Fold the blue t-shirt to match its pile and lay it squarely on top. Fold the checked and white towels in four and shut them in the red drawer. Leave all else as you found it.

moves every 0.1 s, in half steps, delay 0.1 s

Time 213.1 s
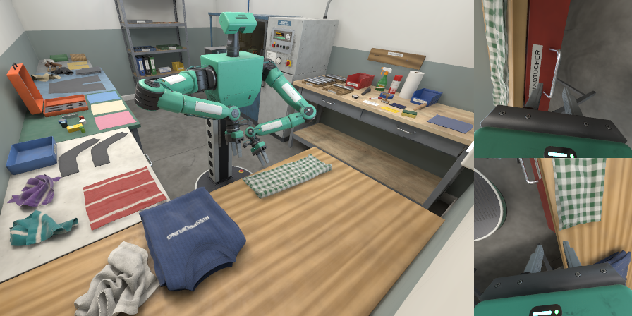C535 R511659476518594470549465420041e422575457 L557700515545564438463577553041e618636564

L513524482
L516530477499500502495
L518532474
L519532472500500500497e501498498
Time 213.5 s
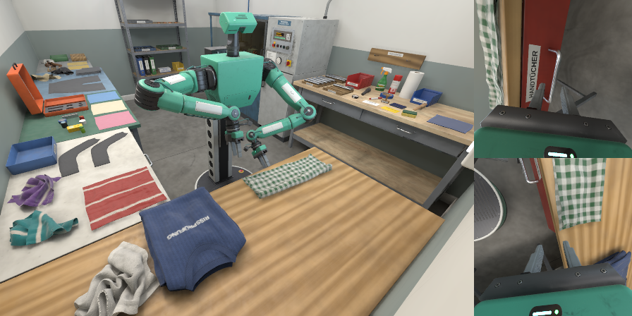C535 R511659476518594470549465420041e422575457 L559705511545564438463577553033e618637565

L518534474e498498496
L518532474e498500499
L514526480499502502500e499502502
L510518485
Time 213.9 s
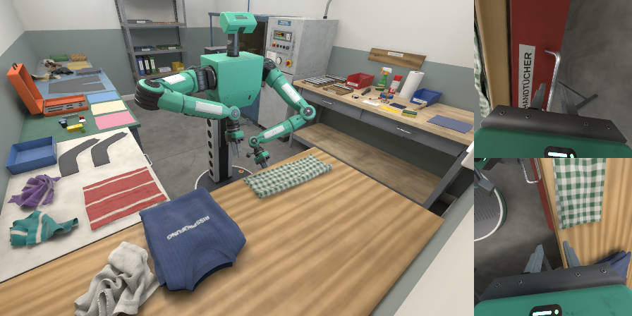C535 R511659476518594470549465420041e422575457 L563712505545564438463576553030e618637564

L506510495
L503502500
hold
hold
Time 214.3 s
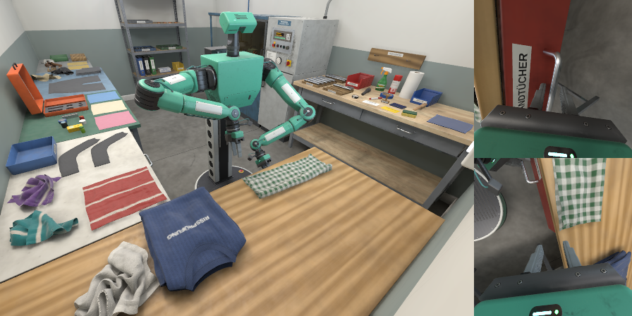C535 R511659476518594470549465420041e422575457 L564715502544564437463576553030e618637565

hold
L500496503500498500470
hold
hold
hold
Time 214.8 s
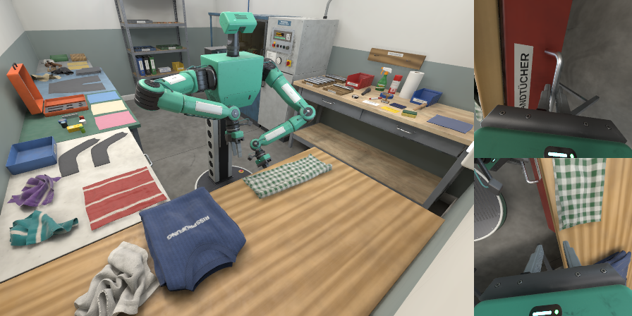C535 R511659476518594470549465420041e422575457 L565714502544564438463577552011e618637564

hold
L498500506
L496500509
L491500516
L486500524
L479500534
L473500542
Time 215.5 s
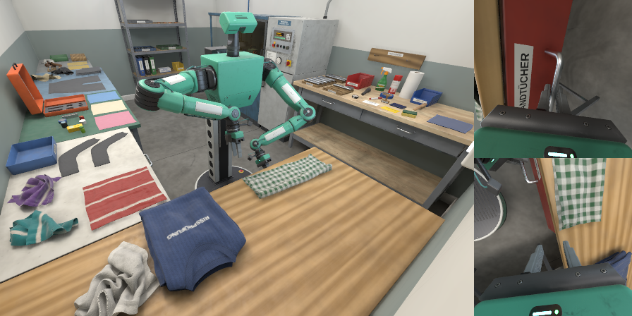C535 R511659476518594471549466420041e422575457 L564714503545564437463577552012e618638565

L470500547
L467500550
L465500554
L464500555
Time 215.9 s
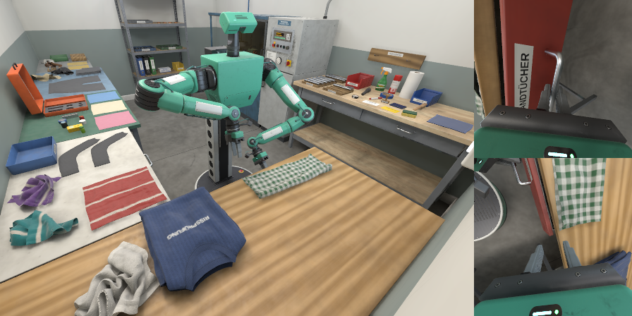C535 R511659476518594471549465420041e422575457 L560714509545564437463577552012e616641566

L464500555
L464500555
L465500554
L465500554
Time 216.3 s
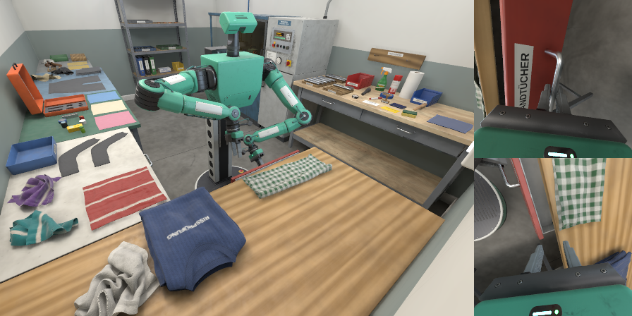C535 R511659476518594471549465420041e422575457 L554714518545564437463577552012e614645568

L465500554
L464500555
L464500555
L464500555
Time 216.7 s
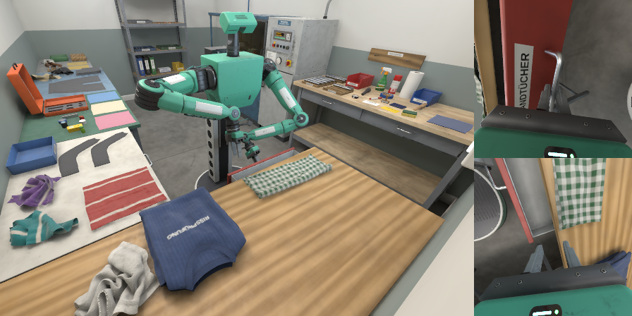C535 R511659476518594471549465420041e422575457 L549714526545564437463577552012e610650570

L464500555
L465500554
L465500554
L465500554
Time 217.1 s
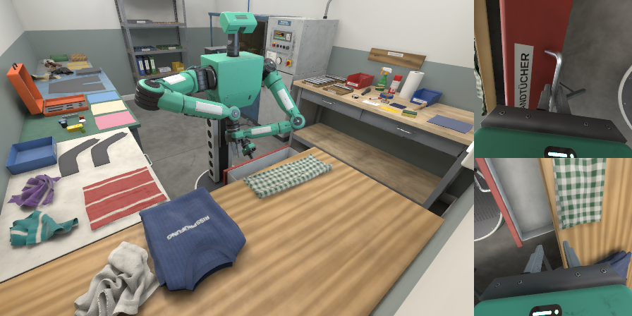C535 R511659476518594471549465420041e422575457 L543714534545564437463577552012e607655572

L467500550
L473500542
L480500532
hold
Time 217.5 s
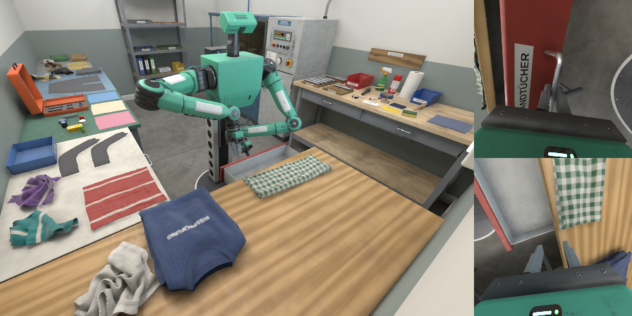C535 R511659476518594471549465420041e422575457 L538714541545564437463577552012e603659574

hold
hold
L491500516
L489500519
L487500522
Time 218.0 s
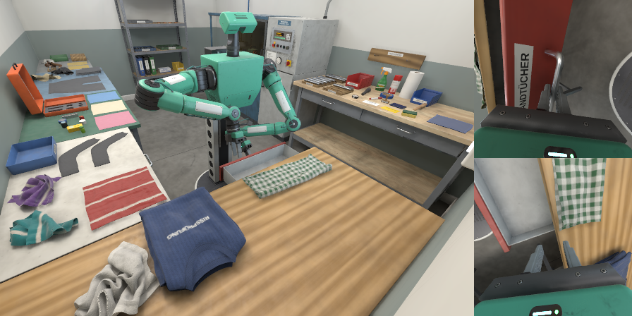C535 R511659476518594471549465420041e422575457 L537714542545564437463577552012e602660574

L486500524
L486500524
L486500524
L486500524
